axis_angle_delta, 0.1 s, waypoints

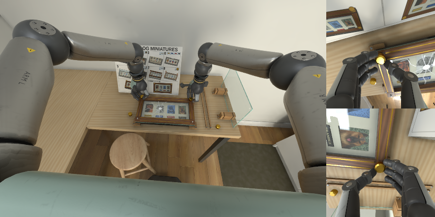R 639 -146 55, 3 1 -100, 98 20 3, 17, tips 0 -19 144, 23 15 146, 0 16 146, -23 16 145. L 627 179 56, 1 3 -100, -32 -95 -3, 16, tips 0 16 144, 23 -15 145, 0 -18 147, -23 -13 146. Base. Head 4 54. Camera 128 5 646, 58 4 -82, 7 -100 0

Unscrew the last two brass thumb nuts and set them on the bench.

right position: 0.6 0.4 0.0; rotation: 0.02 -0.01 1.00 39.2; gripper: 0.0; thumb: 0.0 0.7 -0.2; index: 0.0 -0.3 -0.1; middle: 0.0 -0.4 -0.1; ring: 0.0 -0.2 0.0
left position: 0.1 -0.5 0.0; rotation: 0.00 0.00 1.00 39.2; gripper: 0.1; thumb: 0.0 -0.9 -0.3; index: 0.0 0.4 -0.1; middle: 0.0 0.9 -0.3; ring: 0.0 0.4 -0.1
base: 0.0 0.0 0.0
head: -1.1 -0.4
